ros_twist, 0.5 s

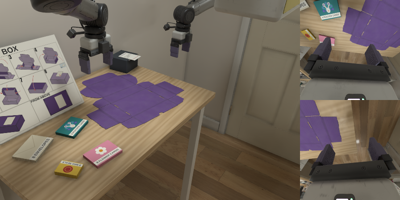R 381 -221 958, 0 0 -100, 0 -100 0, 94. L 431 270 1027, 0 0 -100, 0 -100 0, 94. Base. Camera -227 873 1408, 50 -71 -51, -80 -60 5

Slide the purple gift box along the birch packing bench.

right_twist: {linear: {x: 0.000, y: 0.000, z: 0.000}, angular: {x: 0.00, y: 0.00, z: 0.00}}
right_gripper: {position: 0.094}
left_twist: {linear: {x: 0.000, y: 0.000, z: 0.000}, angular: {x: 0.00, y: 0.00, z: 0.00}}
left_gripper: {position: 0.094}
cmd_vel: {linear: {x: 0.021, y: 0.000}, angular: {z: 0.000}}
